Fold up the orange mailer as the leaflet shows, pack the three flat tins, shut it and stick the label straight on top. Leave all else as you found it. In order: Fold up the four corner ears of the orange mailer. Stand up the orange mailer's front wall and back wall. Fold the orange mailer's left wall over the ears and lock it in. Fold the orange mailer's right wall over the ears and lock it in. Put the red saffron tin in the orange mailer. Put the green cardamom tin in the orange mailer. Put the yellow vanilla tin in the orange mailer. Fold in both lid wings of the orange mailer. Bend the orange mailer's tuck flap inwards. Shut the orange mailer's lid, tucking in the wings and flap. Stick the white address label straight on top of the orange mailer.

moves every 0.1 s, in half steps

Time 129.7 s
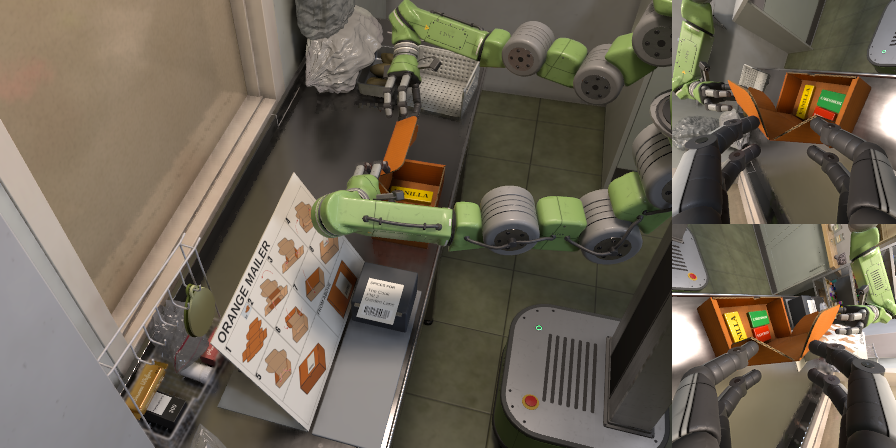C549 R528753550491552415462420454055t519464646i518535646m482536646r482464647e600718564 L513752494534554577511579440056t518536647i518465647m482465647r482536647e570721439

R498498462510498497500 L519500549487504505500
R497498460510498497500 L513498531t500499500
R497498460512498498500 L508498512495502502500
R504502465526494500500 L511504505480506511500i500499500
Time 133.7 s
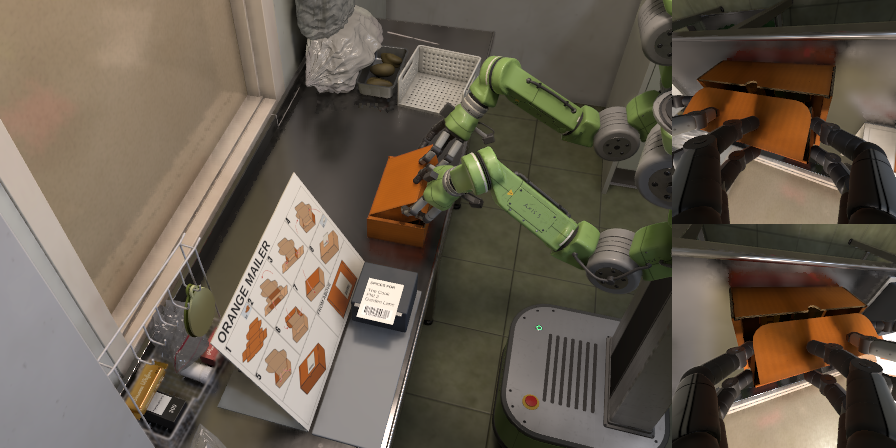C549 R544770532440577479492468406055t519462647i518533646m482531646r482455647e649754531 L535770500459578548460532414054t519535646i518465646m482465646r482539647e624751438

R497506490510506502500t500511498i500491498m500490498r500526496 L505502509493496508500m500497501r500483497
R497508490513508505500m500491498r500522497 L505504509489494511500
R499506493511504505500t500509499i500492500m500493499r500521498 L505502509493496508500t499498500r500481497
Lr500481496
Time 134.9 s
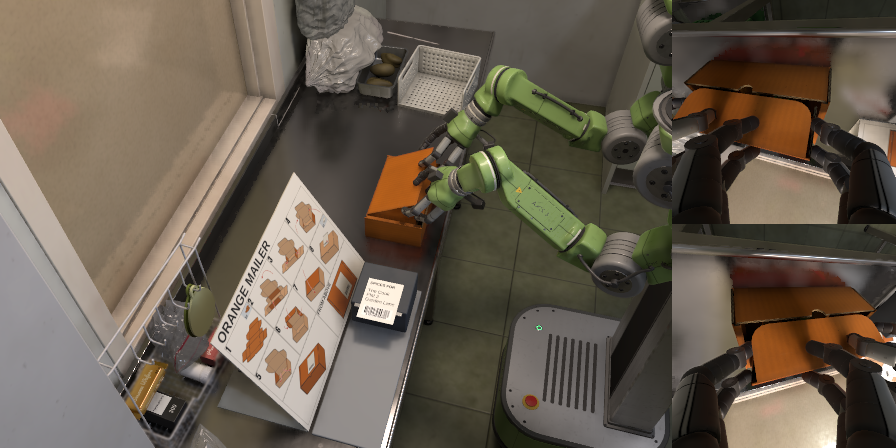C549 R544772532435575486490474404054t518462647i518532645m482529645r482454647e654756530 L535772501450575543461525411056t518536647i518464647m482464647r482539647e627753436

R506510491507502509500 L509510504502500512500t501497499r500476494
Rt500512497i499491499m500493499r499525496 Lr500476494
L504502506498500504500r500475494
R498502495 L503500508
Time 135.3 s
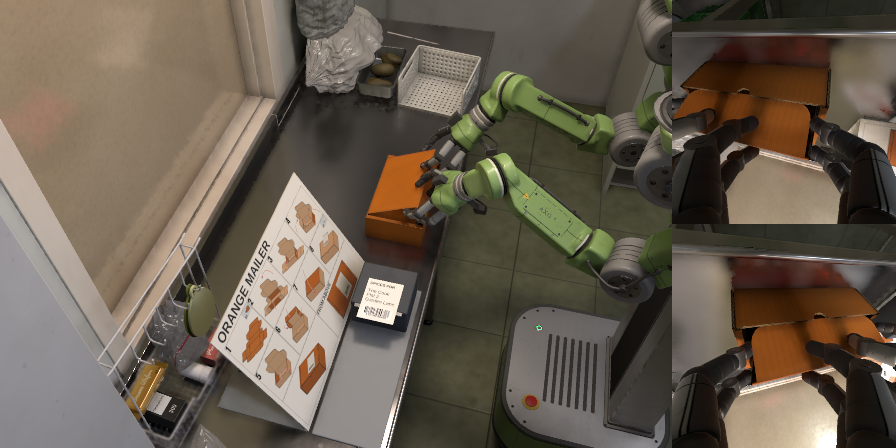C549 R544773531432572488491475403054t518462647i518532645m482528645r482454647e658757530 L536773500447573544460524412056t519535646i518464647m482463647r482538647e630754434

Rt501513498i499490499m499492499r499526496 L503500508499500502500m500499500r500475493
Rt501515498i499489499m499491499r499528496
Rr499528495 Lr500474493
R500500494t500515497m499491498r499528495
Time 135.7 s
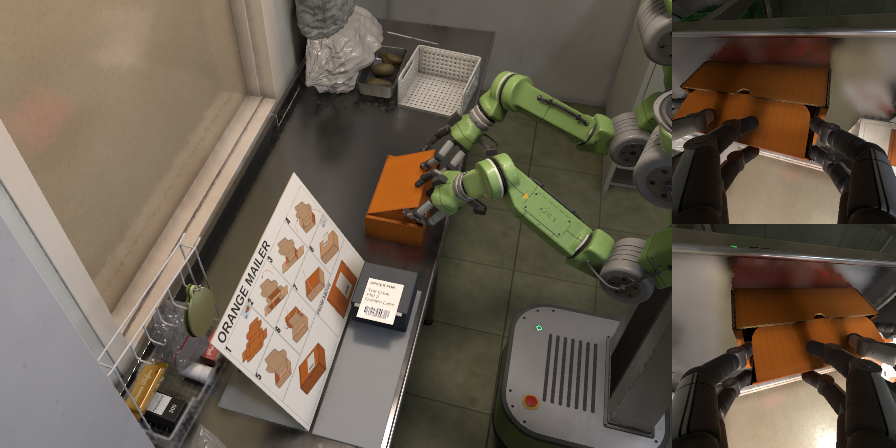C549 R544773532432572488492475403054t519462647i518532646m482528645r482454647e658757530 L536773500447572544460524412056t519535646i518464647m482463646r482538647e630754434

R506504500502504496500t500514497i499489499r499527496 L507502503496502498500t499498500m500500501r500474493
R512508507502506490500t500513497i499490499m499492499r499526496 L510504497494502493500r500473493
R514510512505508483500t500512498i499491499m499493499r499524497 L508508490489498489500t499499501i500499500
R516510515510510476500t500510498i499491499m499493499r499522497 L507508483483494484500t500502500m500503500
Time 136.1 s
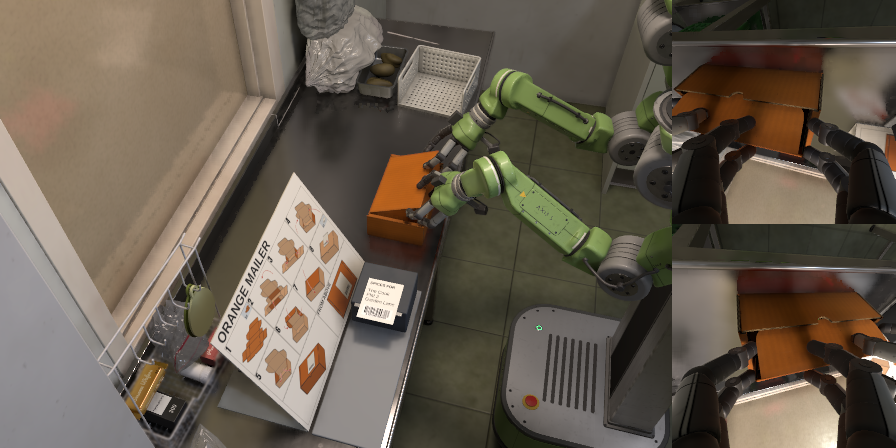C549 R547774533436576489488476404053t518465647i518533646m482531646r482459647e657757530 L537774499450576542461523411057t518534646i518460647m482459647r482530646e629753435

R513510512513512469500t500507498i499493499m499494499r499516497 L508508486474490479500i500503499m500506499r500481494
R510510508514514460500t500502500i499496500m499496500r499511498 L509508489470490473500m500506499r500489496
R508510507512512455500t500497501i499499500m499500501r499505499 L506508490468492467500i500502500m500505499r500497499
R507510509509508452500t500495502i500505501m500507502r500498501 L502508490470494462500m500505500r500502501
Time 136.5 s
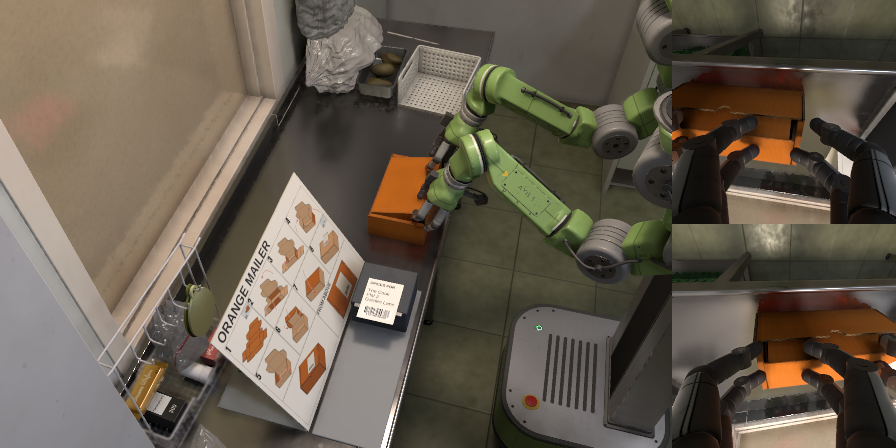C549 R549777535457590499476488404044t518469646i518529646m482528646r482471645e646752531 L538776496464591523470512405057t518536646i518463647m482463647r482515641e620748442

R503508508504502452500t500495500i500507500m500510501r500493501 L499508493473496461500i500501500r500514504
R500508504501500461500t500496500i500506500m500509500r500494501 L498506495481498468500m500501500r500518505
R500504500499500480500t500498500i500503500m500508500 L501502498492500484500m500499500r500516504
Lr500510502
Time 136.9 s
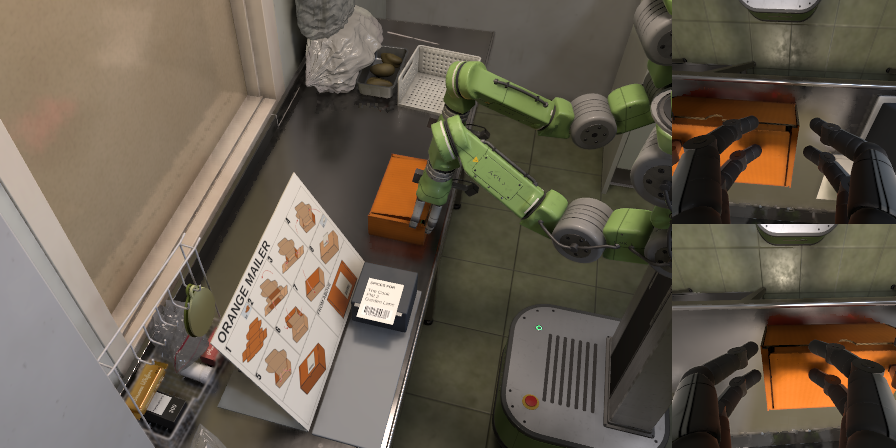C549 R550779537482598500473495404056t518464646i518536646m482538646r482464647e633744531 L538778495485598509473504404056t518536646i518464647m482466647r482533647e609741448

L505498498m500498500
Rm500502500
Rm500498500
Rm500496500
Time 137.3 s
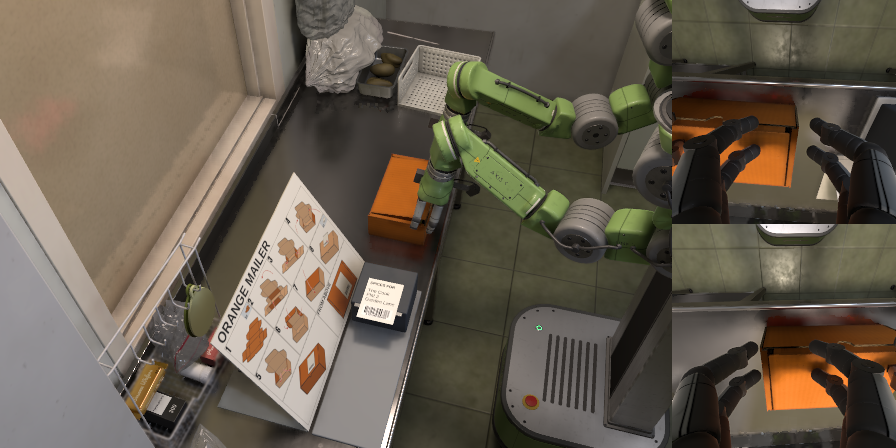C549 R550778536482598501473496404056t518464647i518536646m482539647r482464647e633744531 L539778495484598509473504404056t518536646i518464647m482464647r482536647e609741448

hold
R497502501500500496500m500497500 L496502498498500495500
R496504500498500488500m500497500 L494506500496500490500
R495510502496500479500 L493512501492502482500
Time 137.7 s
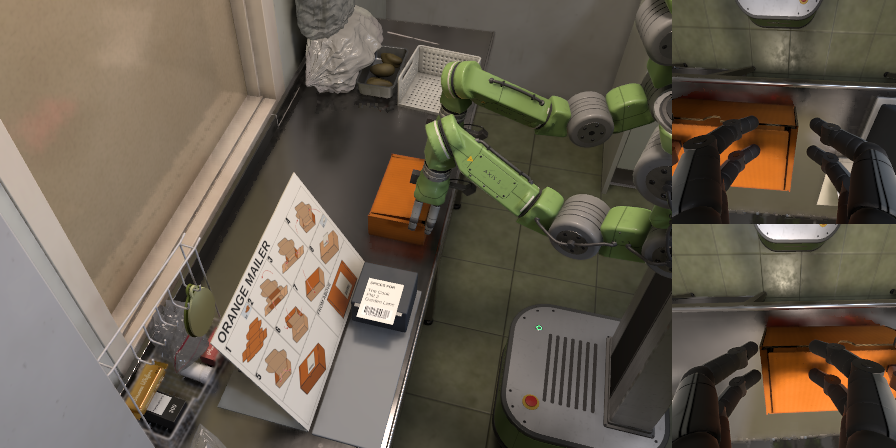C549 R550779537486599500473496404056t518464647i518536646m482537647r482464647e631743532 L538779495488599507473504404056t518536646i518464647m482464646r482536647e607739450

R495514502495498476500 L496514500492502477500
R497514501 L498514499
R503512499 L501512498500500496500
R507512499m500501500
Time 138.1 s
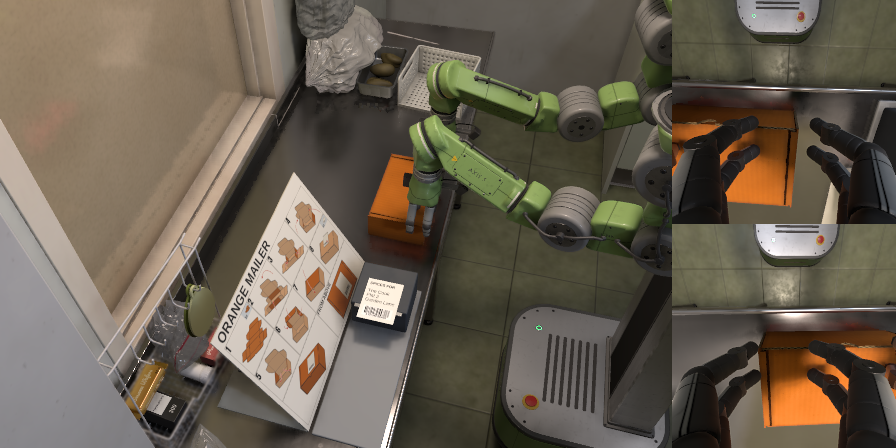C549 R549781537496600497473496404055t518464647i518535646m482535647r482464647e625739532 L537781495498600504472504404056t518536646i518464647m482464646r482536647e602737452

hold
hold
R495482507503502499500t500501500i500500502m500499500 L497472486503500499500t500499500i500501500m500501501r500499500
R484456513503504497500t500507500i500494501m500493500 L489440468508500497500t500494501i500507500m500506501r500493500
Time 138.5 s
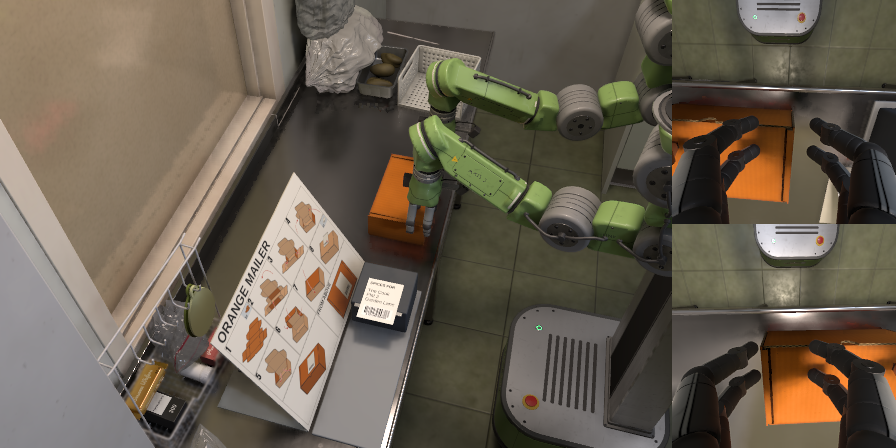C549 R549780537496600497472496404056t518464647i518536646m482536647r482464647e625739533 L537780494499600506473505404056t518536646i518464647m482464646r482536647e602736452

R459456522504506500500t500512500i500488500m500488500 L477434439517498496500t500488500i500512500m500512500r500488500
R441478532504508500500t500512500i500488500m500488500 L469454412524496495500t500488500i500512500m500512500r500488500
R432490539503510499500t500506498i500490498m500490498r500513498 L462466398529494492500t500496499i500507499m500507499r500493499
R430494540502510501500t500518493i500473490m500473490r500535490 L460470397529496492500t500486495i500521493m500521493r500479493
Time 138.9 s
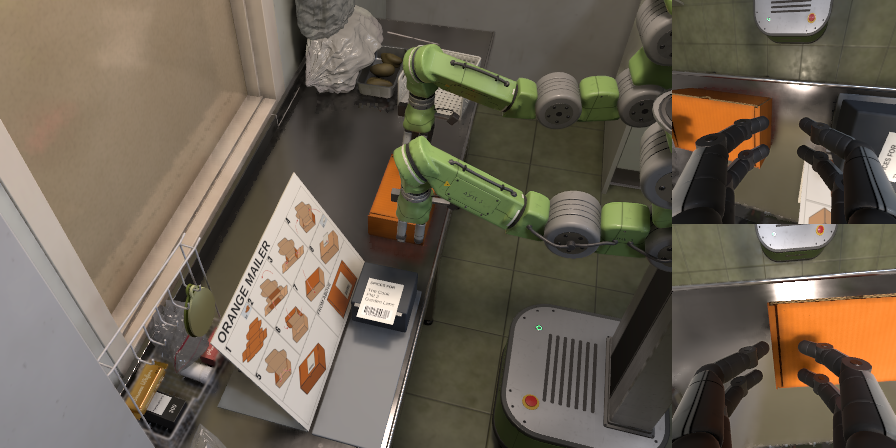C549 R537774544498600499467498406031t518477646i518524646m482524646r482466646e613732535 L531769478502597522476522405032t518524646i518475647m482475647r482524647e600730444

R429494542504510502500t500501500i500498500m500498500r500503500 L459474399529496492500t500499500i500501500m500502500r500498500
R434494540504510502500t500498502r500498502 L461480400531496493500t500491498i500513496m500513496r500487496
R460494525t500496502i500506503m500506503r500497503 L462484396531496493500t500505503i500493503m500493503r500508503
R488498508t500497502i500505502m500506502r500501502 L462490396531494493500e451480445
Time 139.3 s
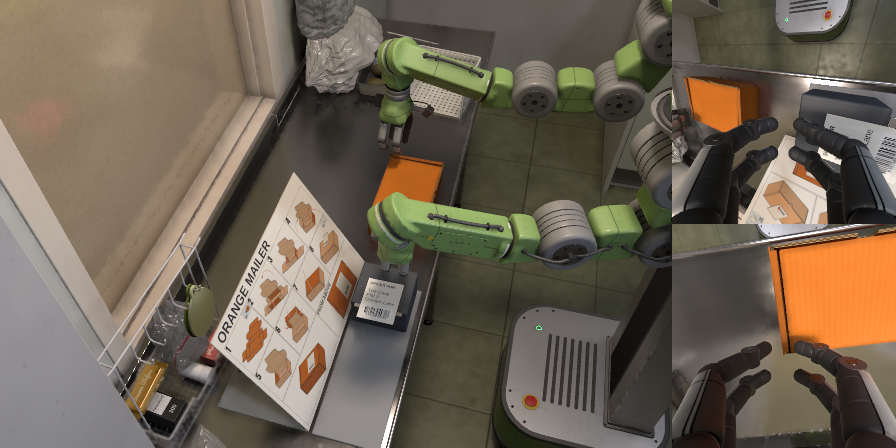C549 R524773552499600500461500408023t518480646i518519646m482519646r482478646e600726539 L520764454508588547481547414019t518519646i518484645m482484645r482516645e593725433

Rt500498501i500503501 L463494394529494492500t500505502
Rt500498501r500499501 L461498395528496494500
R502498501 L460506397530496495500
L461514400530494495500
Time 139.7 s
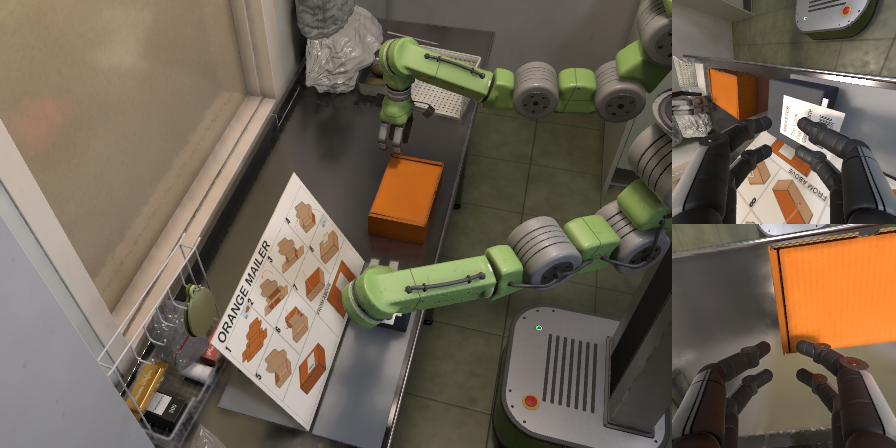C549 R524773551498600501461500408028t518478647i518522647m482522647r482478647e601727539 L511764432510574566487567427027t518522647i518479646m482478646r482522646e580719419

L465526412528494494500
L472540426526496495500
L484560455521498496500
L496576483514498497500
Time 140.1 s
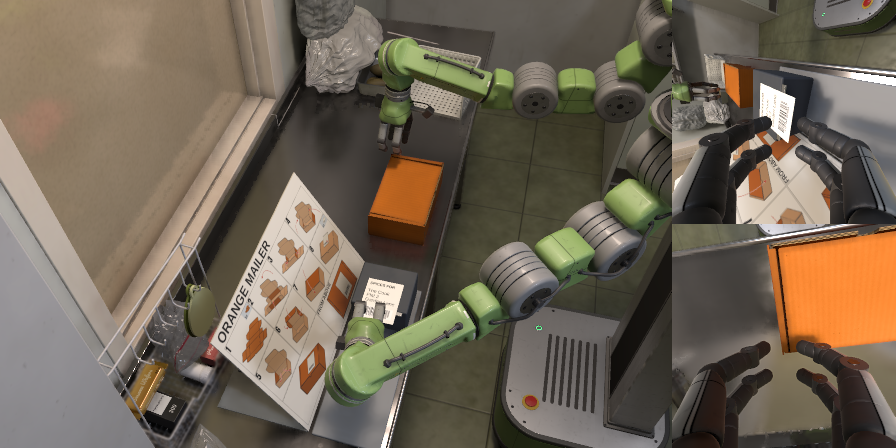C549 R524773551498600501461500408028t518478647i518522647m482522647r482478647e601727539 L506774419512560579492580441027t518522647i518478646m482478646r482522647e567717404

L502560501506498500500
Le500528500
L502504505
hold
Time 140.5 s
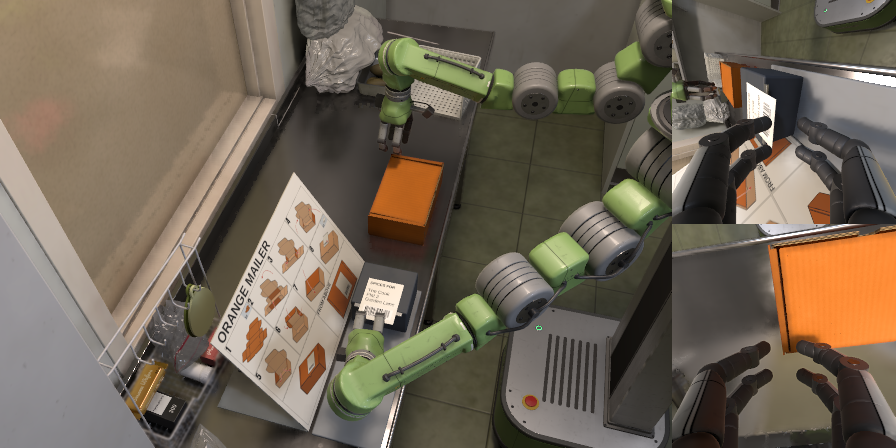C549 R524773552498600501461500408028t518478647i518522647m482522647r482478647e601727539 L506780419511559580492581442027t518522647i518478646m482478646r482522647e566722402

hold
hold
R502500501
R501502503 L503500508
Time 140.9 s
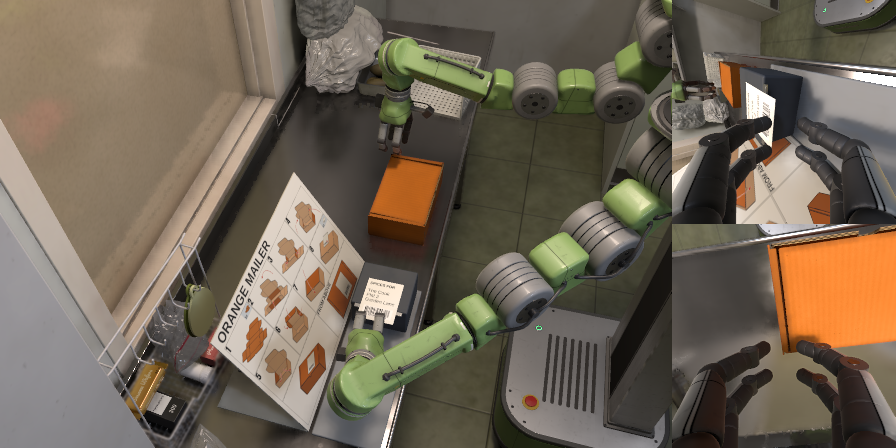C549 R524773551498600501461500408028t518478647i518522647m482522647r482478647e601727539 L505780419511559580492581442027t518522647i518478646m482478646r482522647e566723403

hold
R503498503
hold
hold
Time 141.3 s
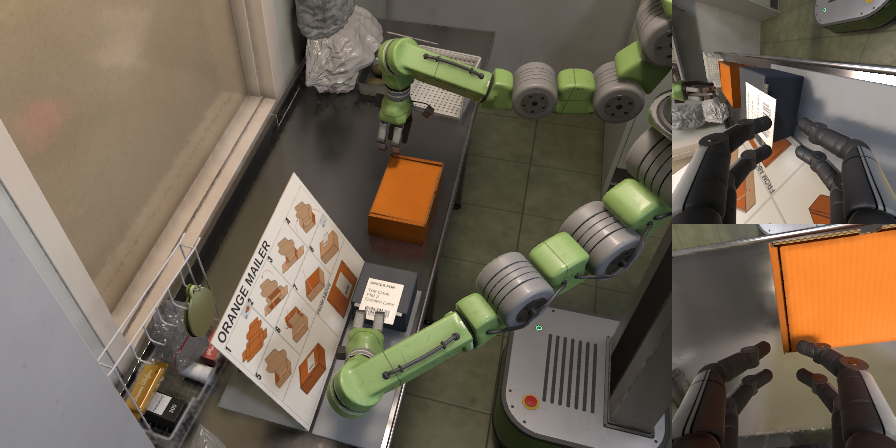C549 R524774552498600501461500408028t518478647i518522647m482522647r482478647e600727539 L506780420511559580492581442027t518522647i518478646m482478646r482522647e566723403

L507498514505500498500
L513500527512500498500
L514502534513500499500
L513502531513500499500
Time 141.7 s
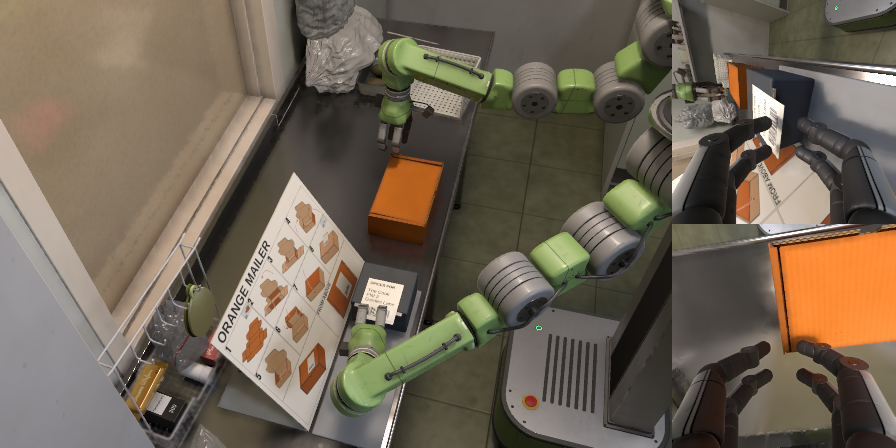C549 R524774552498600501461500408028t518478647i518522647m482522647r482478647e600727539 L507780424512553584493585447027t518522647i518478646m482478646r482522647e567724404

L511500520
hold
hold
hold
hold
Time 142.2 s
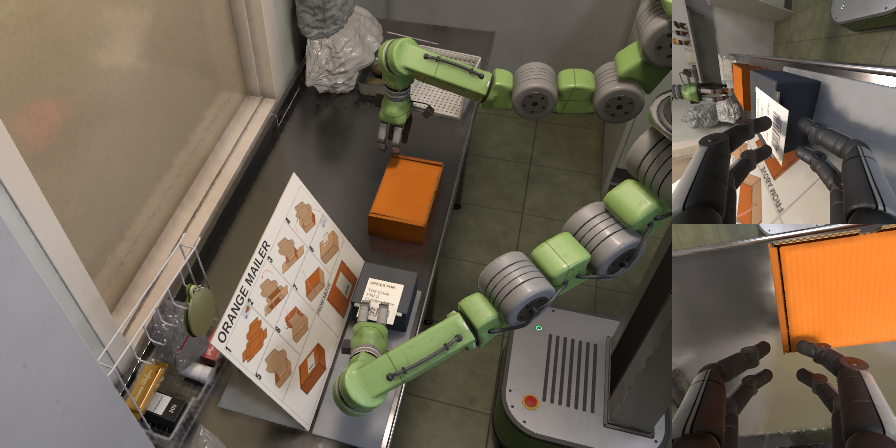C549 R524774552498600501461500408028t518478647i518522647m482522647r482478647e600727539 L508781426512550586493586450027t518522647i518478646m482478646r482522647e567725405

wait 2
L506496502
hold
L504496502
hold
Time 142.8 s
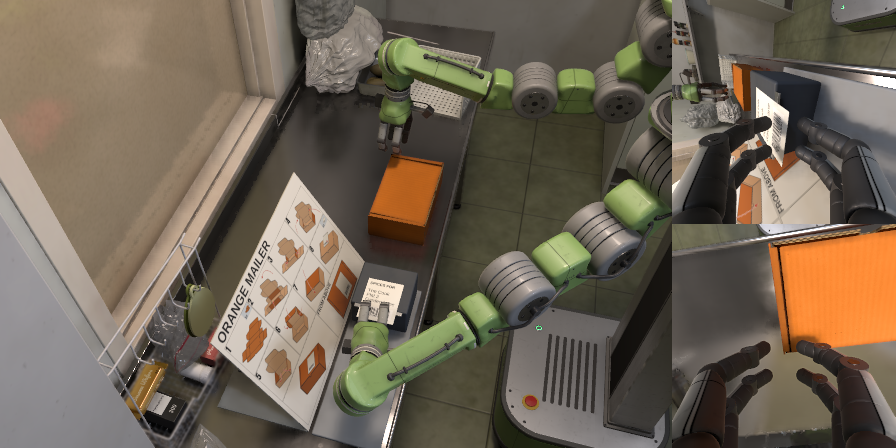C549 R524774552498600501461500408028t518478647i518522647m482522647r482478647e600727539 L508781427512550586493586450027t518522647i518478646m482478646r482522647e567725405

hold
Lt500494500i500504500m500505500r500495500
hold
Lt500494500i500504500m500505500r500495500
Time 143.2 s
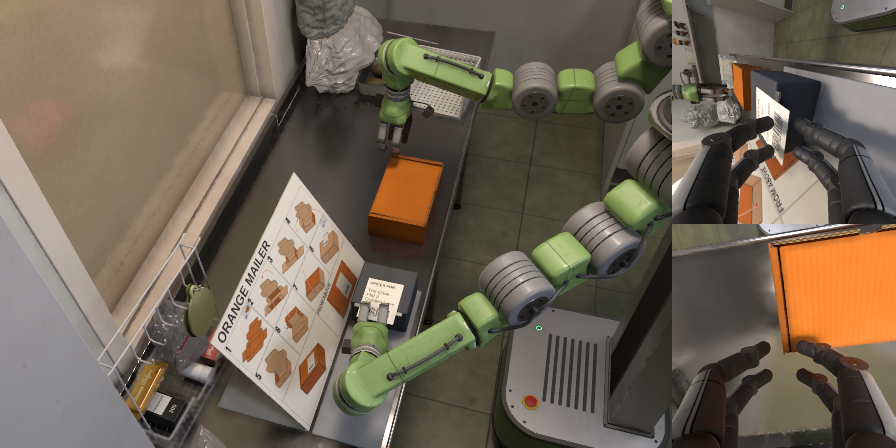C549 R524774552498600501461500408028t518478647i518522647m482522647r482478647e600727539 L508780426512550585493586450019t518517647i518481646m482482647r482518647e567725405

Lt500494500i500504500m500505500r500495500
Lt500494500i500504500m500505500r500495500
Lt500494500i500504500m500505500r500495500
Lt500494500i500504500m500505500r500495500
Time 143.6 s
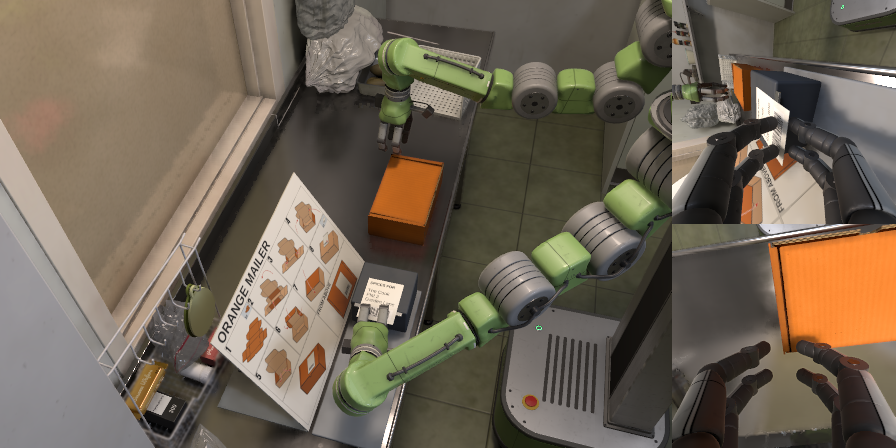C549 R524774552498600501461500408028t518478647i518522647m482522647r482478647e600727539 L508780426512550585493586450008t518510647i518486646m482488647r482513647e567725405

Lt500494500i500504500m500505500r500495500
Lt500495500i500504500m500505500r500495500
Li500505500m500500499r500495500
Li500501500m500502499r500497500
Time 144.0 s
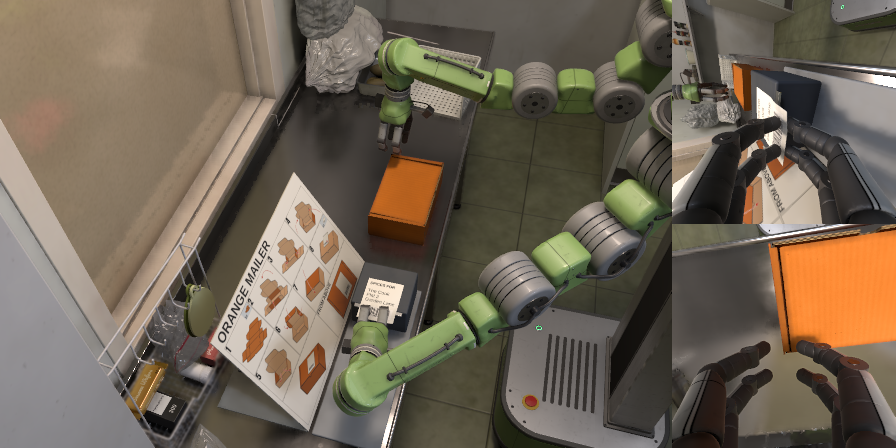C549 R524774552498600501461500408028t518478647i518522647m482522647r482478647e600727539 L508780426512550586493586450001t518506647i518489647m482489647r482507647e567725405

Lt500495497i500506497m500508496r500495497
R505500487 L504486502504500500500t500491496i500511495m500514495r500490495e495496496
R510500461 L504468502512500498500t500489494i500515493m500517493r500487493e491488490
R513498441 L505444509512500498500e500488500
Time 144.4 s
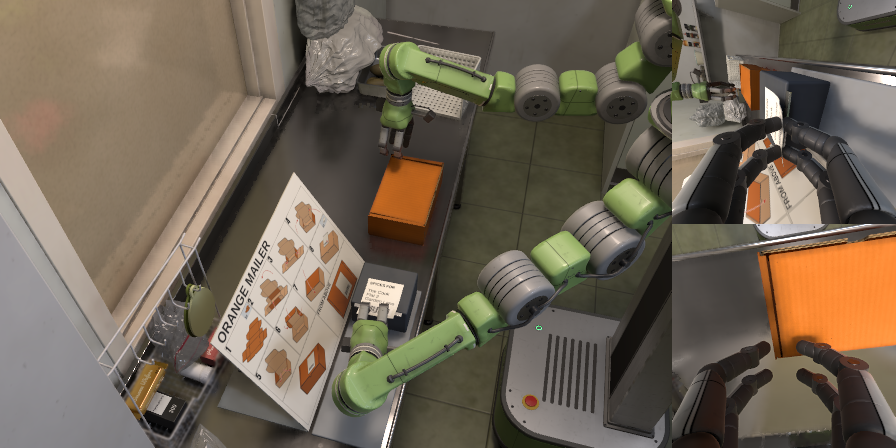C549 R525774546498600501461500408028t518478647i518522647m482522647r482478647e601728537 L508776427513546588494589455000t518502646i518491646m482492646r482505645e567724404

R513498436 L508420523503500499500
R512498449 L512412546490498503500t500492496
R510500476500500500500e500514489 L512420572478492502500e553508560
L509434588467488502500m500513494
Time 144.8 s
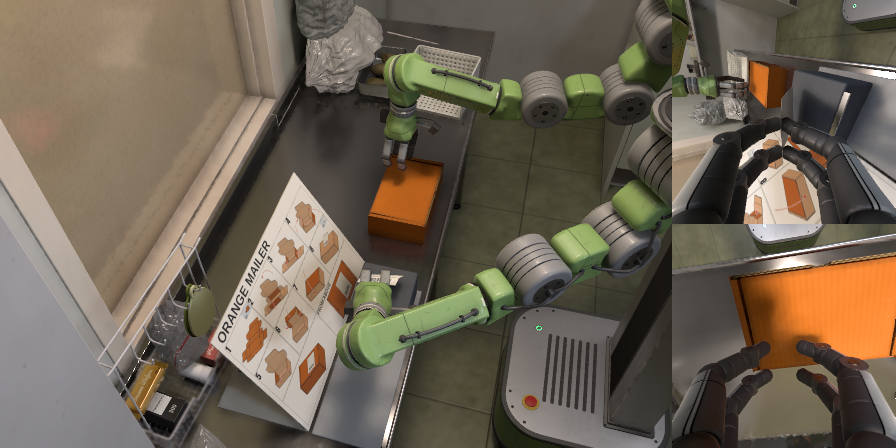C549 R527774537498600501461500408028t518478647i518522647m482522647r482478647e604728533 L509760437508555583495583445000t518502645i518491646m482493646r482505645e575722412

L508452598461482501500
R501498503 L504466601461476501500
L510478603465470501500
L516484604472464499500
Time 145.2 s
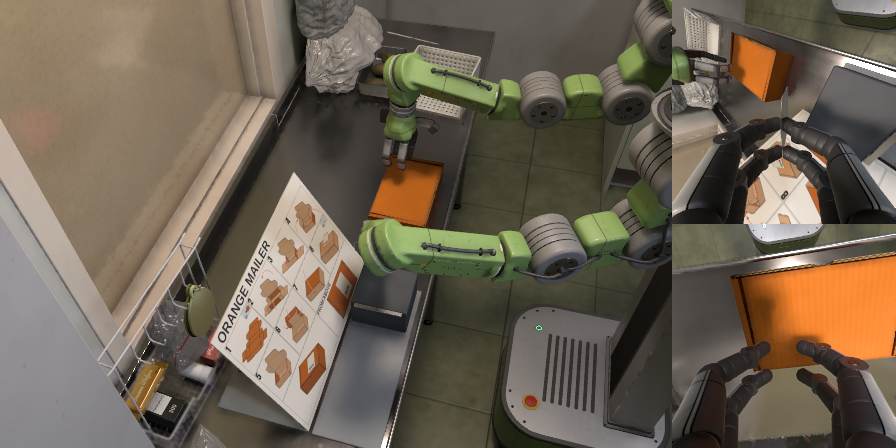C549 R526774538498600501461500408028t518478647i518522647m482522647r482478647e603729533 L510754458493577564508564424000t518502646i518491646m482493646r482505645e586727427

L521490602482458501500
L525496597491454501500
Re497498501 L530502592497452501500e561542536
L531508584503452503500
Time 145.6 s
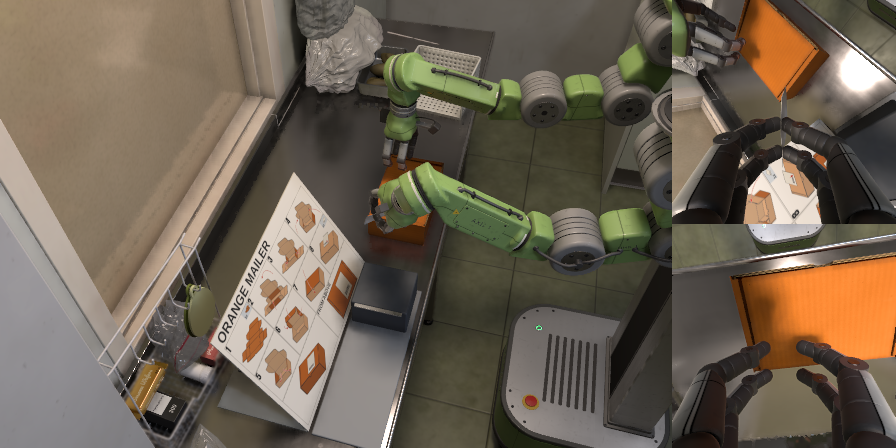C549 R526774538498600501461500408028t518478647i518522647m482522647r482478647e603729533 L515754478473580553533559427000t518502646i518491646m482493646r482505645e600735437

L531510577507452505500
L532510569510454508500
L533514561512454513500
L533518552512456518500
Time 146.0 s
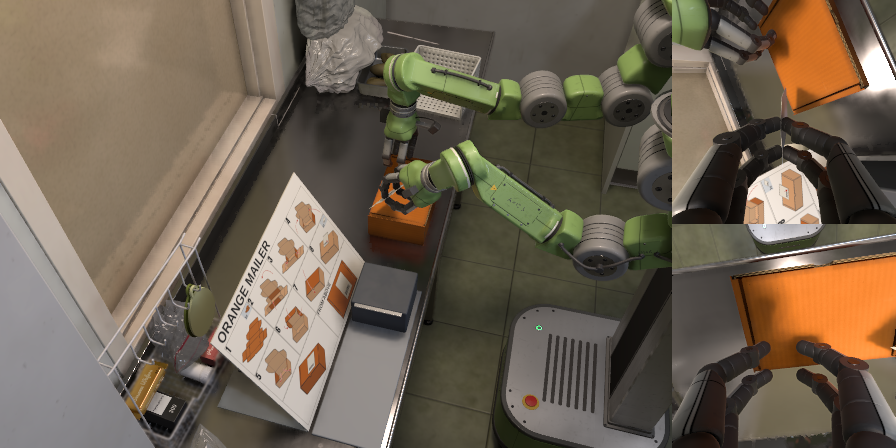C549 R526774538498600501461500408028t518478647i518522647m482522647r482478647e603729533 L520756491453575546550566443000t518502646i518491646m482493646r482505645e615743440

L533520546515458521500
L533520541516460524500
L532522537515460526500
L532522533515460528500
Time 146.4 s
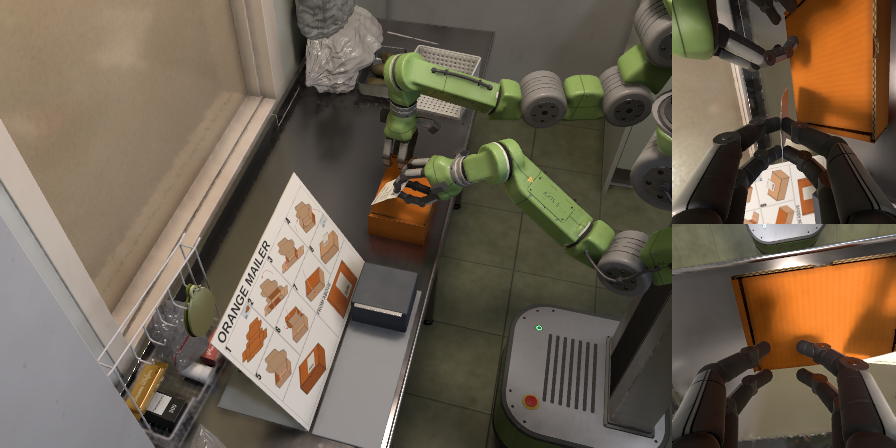C549 R527774538498600501461500408028t518478647i518522647m482522647r482478647e603729533 L527761501427559534551580470000t518502645i518491646m482493646r482505645e629750435

L532524528514462529500t500493496i500514493r500490495
L533524526515464532500
L531524525515464532500
L524518521513472527500
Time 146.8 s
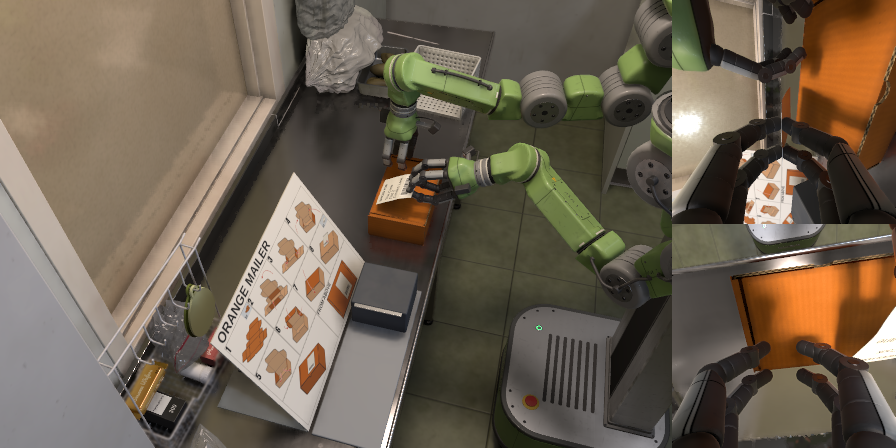C549 R526774538498600501461500408028t518478647i518522647m482522647r482478647e603729533 L533766506409539518538592491000t518503645i518491645m482493646r482505645e632755431

L513506512508484516500
hold
hold
L502498496
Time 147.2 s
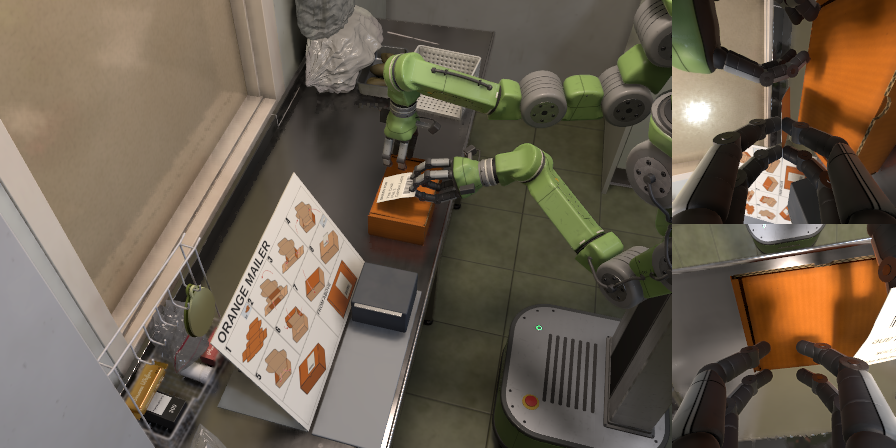C549 R526774538498600501461500408028t518478647i518522647m482522647r482478647e603729533 L534766507407534514534594495000t518503645i518491645m482493646r482505645e631757432

hold
hold
L500500496
hold
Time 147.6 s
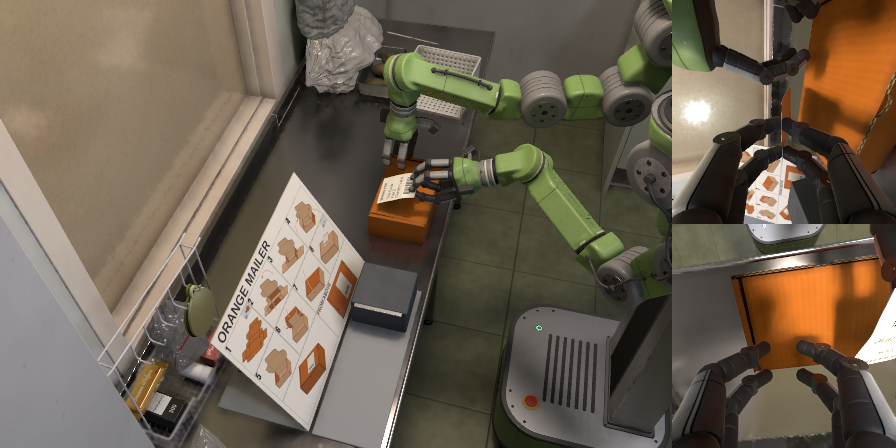C549 R526774538498600501461500408028t518478647i518522647m482522647r482478647e603729533 L534766507407534514534594495000t518503645i518491645m482493646r482505645e631757432

hold
R503496499
hold
hold
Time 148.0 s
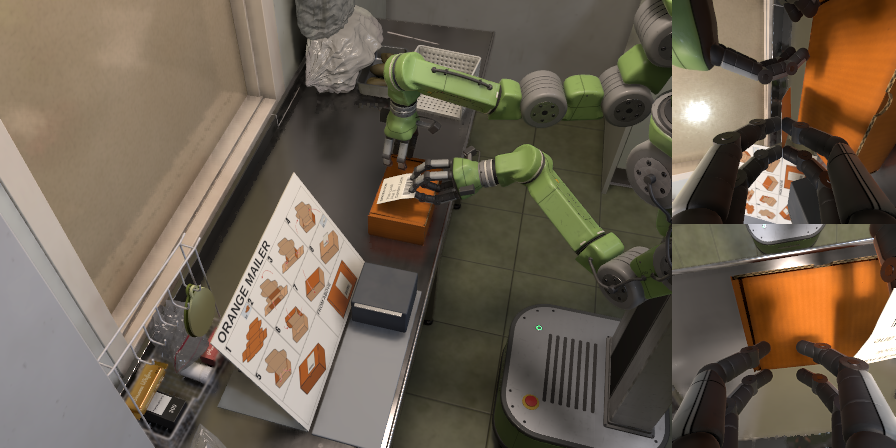C549 R527773538498600501461500408028t518478647i518522647m482522647r482478647e603729533 L534766506407534514534594495000t518503645i518491645m482493646r482505645e631757432

B500493500
B500481500
B501469500
B501466500
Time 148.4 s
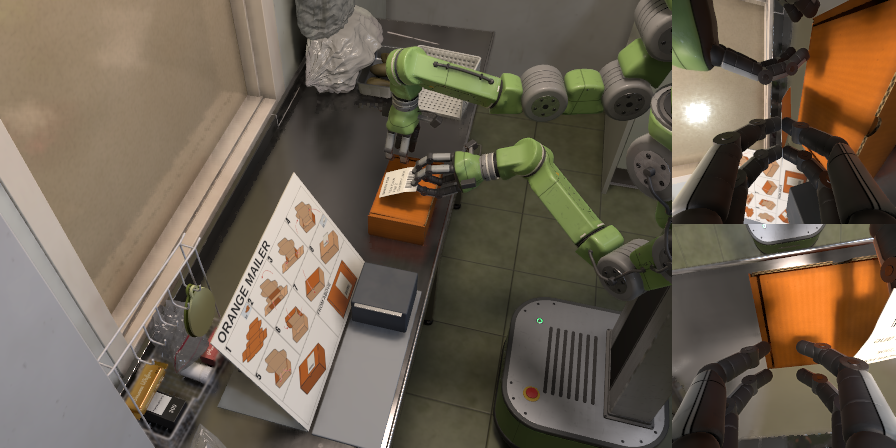C549 R529773545498600502461501408028t518478647i518522647m482522647r482478647e605729540 L536766514407534515534594495000t518503645i518491645m482493646r482505645e633757439

B500474500
hold
hold
R496496477
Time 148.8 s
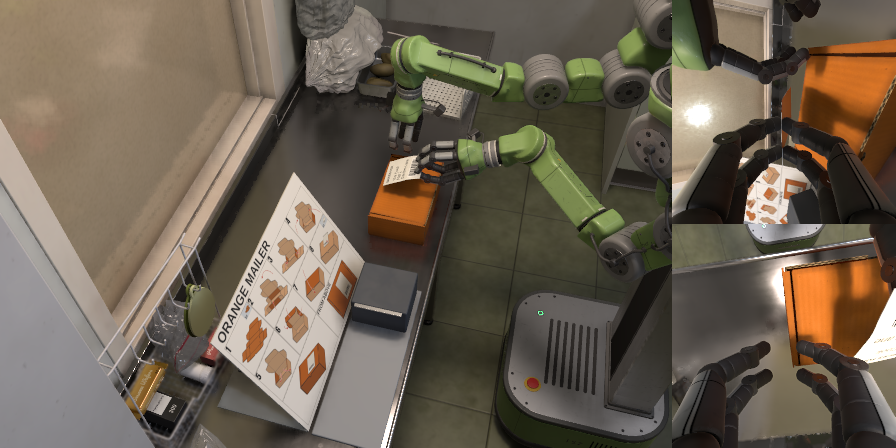C549 R530773551497600501461500408028t518478647i518522647m482522647r482478647e607728546 L538766520407534514534594495000t518503645i518491645m482493646r482505645e635757445

hold
hold
hold
hold
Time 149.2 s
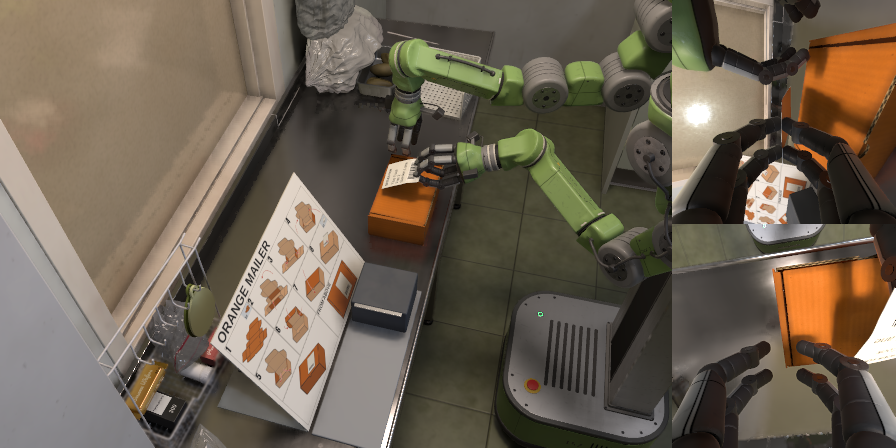C549 R530774551498600501461500408028t518478647i518522647m482522647r482478647e607729545 L537766519407534514534594495000t518503645i518491645m482493646r482505645e635757444

Lt500493497i500514493m500514493r500491496
hold
hold
L505516493495502502500
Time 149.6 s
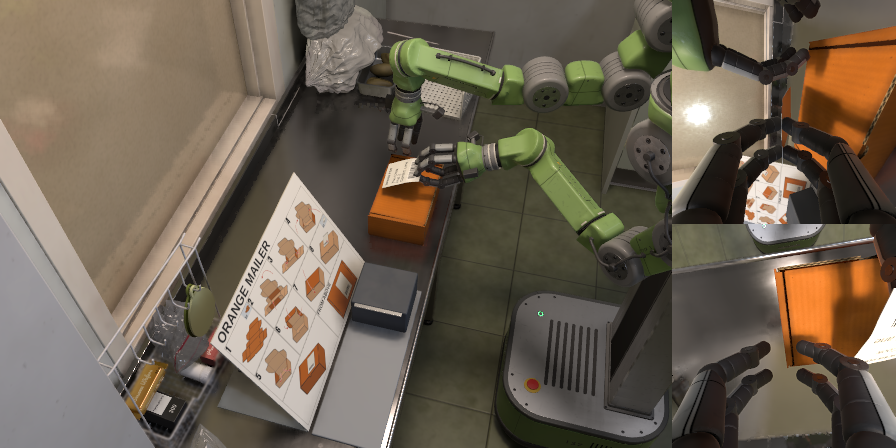C549 R530773550498600501461500408028t518478647i518522647m482522647r482478647e607729546 L537766519407534514533594495000t518503646i518491645m482493646r482505645e635757445

L511532494490504503500
L512534496487504499500
R500498496 L510530497490504494500
R487502469 L506524496493502486500
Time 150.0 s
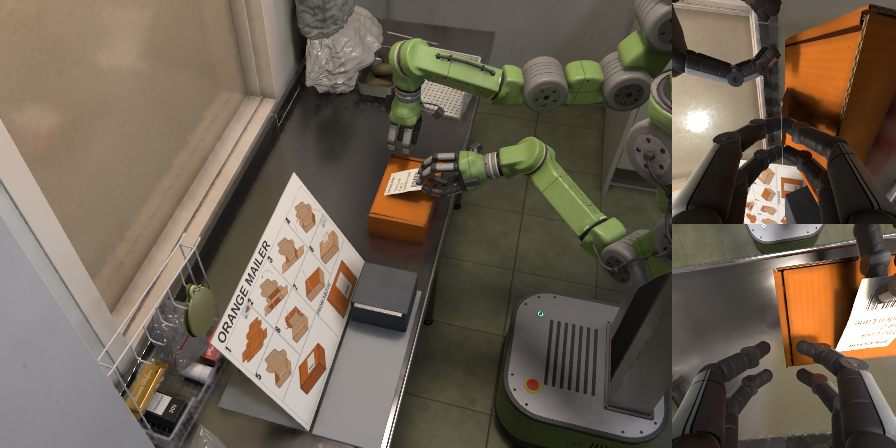C549 R530774550498600501461500408028t518478647i518522647m482522647r482478647e607728545 L539774518408537514536592486000t518503646i518491645m482493646r482505645e636757443

R475504440 L503518497494502483500
R467506426 L503510499496500488500
R464506423 L503502499498500495500
R466506424
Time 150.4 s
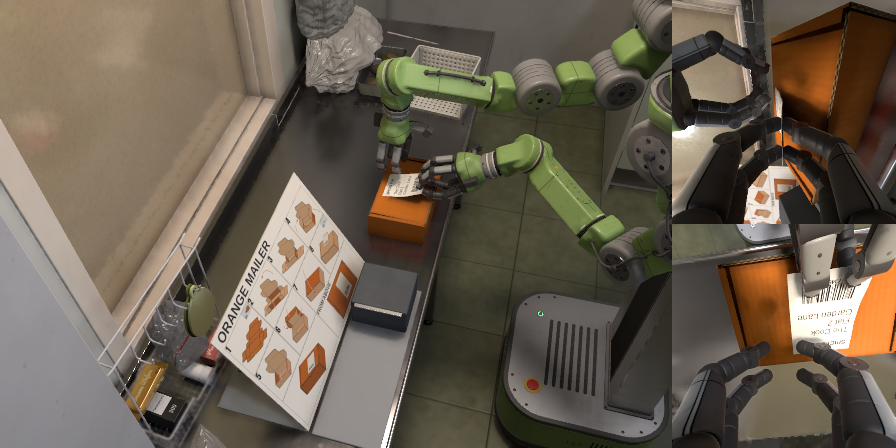C549 R522775534498600501461501408028t518478647i518522647m482522647r482478647e600725539 L540776518411544513542589484000t518503646i518491645m482493646r482505645e635757444

R470506430
R481514451499498502500
R491524475 L502500501
R499530491
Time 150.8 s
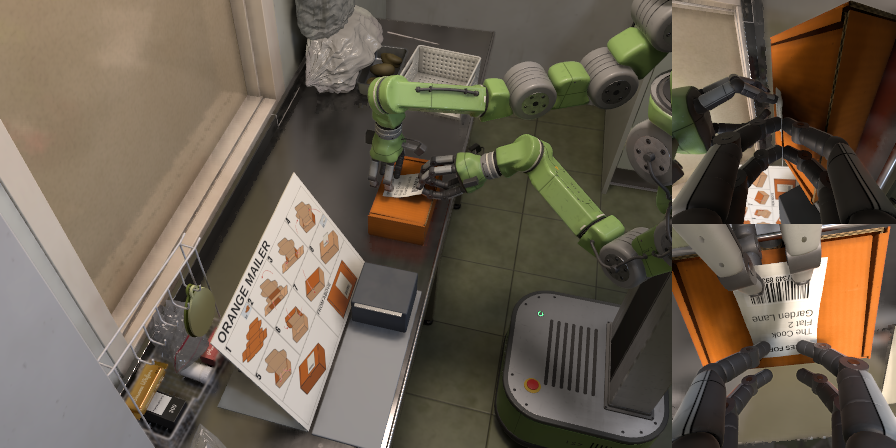C549 R518779525498600501462500407028t518478647i518522647m482522647r482478647e596723534 L540776518411544513542589484000t518503646i518491645m482493646r482505645e635757444

R503526499
R504518502
hold
hold
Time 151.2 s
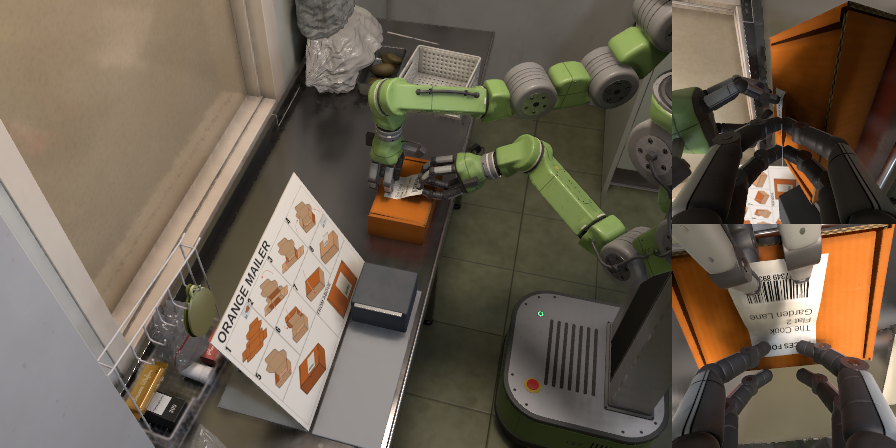C549 R518780525497600501462500407028t519478646i518521646m482522647r482478647e595724534 L540776518411544513542589484000t518503646i518492645m482493646r482505645e635757444

Ri500501501 L502496501t500496498i500507496m500507497r500495498
L502494501t500501500i500501500m500501500r500500501
L502492501i500499500m500499500r500501500
L502492501t500501500i500498500m500498500r500502500
